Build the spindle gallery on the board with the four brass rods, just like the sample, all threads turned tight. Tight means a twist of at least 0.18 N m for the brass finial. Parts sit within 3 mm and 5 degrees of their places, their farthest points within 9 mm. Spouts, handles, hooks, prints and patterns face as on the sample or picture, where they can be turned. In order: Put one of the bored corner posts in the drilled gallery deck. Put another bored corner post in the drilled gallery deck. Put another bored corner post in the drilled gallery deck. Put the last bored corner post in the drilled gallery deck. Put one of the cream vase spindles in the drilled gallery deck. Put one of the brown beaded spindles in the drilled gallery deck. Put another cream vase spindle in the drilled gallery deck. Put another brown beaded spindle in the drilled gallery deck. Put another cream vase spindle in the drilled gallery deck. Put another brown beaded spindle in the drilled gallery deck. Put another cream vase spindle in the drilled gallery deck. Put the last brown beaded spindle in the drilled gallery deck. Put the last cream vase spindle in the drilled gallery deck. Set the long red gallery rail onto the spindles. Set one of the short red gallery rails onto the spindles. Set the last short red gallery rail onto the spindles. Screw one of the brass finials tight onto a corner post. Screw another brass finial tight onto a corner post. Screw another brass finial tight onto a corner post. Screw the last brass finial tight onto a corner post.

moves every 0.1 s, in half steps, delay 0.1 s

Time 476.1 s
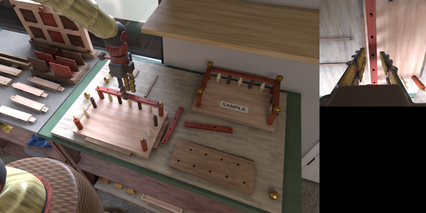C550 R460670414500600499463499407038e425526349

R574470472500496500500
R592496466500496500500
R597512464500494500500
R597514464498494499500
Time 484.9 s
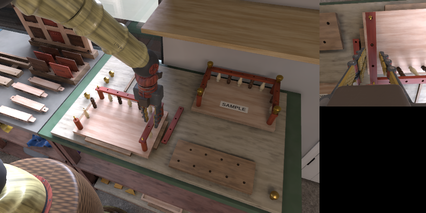C550 R486675379499600499407500537038e437524334

hold
R498494499
R502476501
R508460506
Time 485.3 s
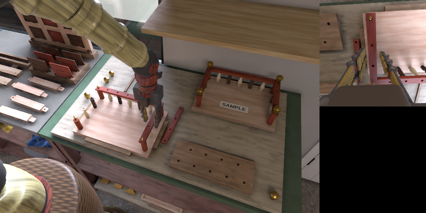C550 R486674379499600499407500537038e437524334

R528456516501502498500
R547464528
R566484540500504500500
R576508546502506501500
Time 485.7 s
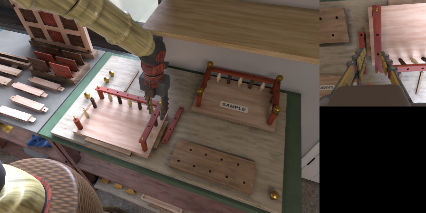C550 R491666383500600499408500538038e437523334

R571540542
R558562533501504498500
R534576518
R514576508
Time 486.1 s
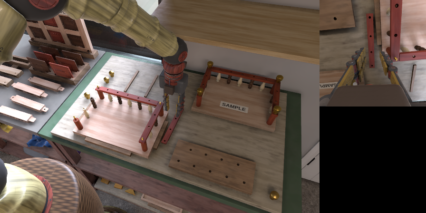C550 R507674392499600499409499541038e450533342

R500558500
R497536497
R497514497
hold
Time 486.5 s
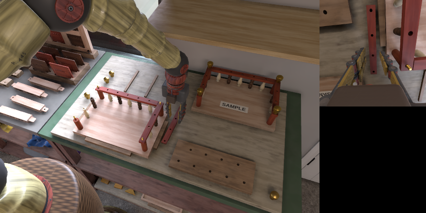C550 R509688393499600499409500542038e455541347

R498498499
R498498499
R498500499
R498510499
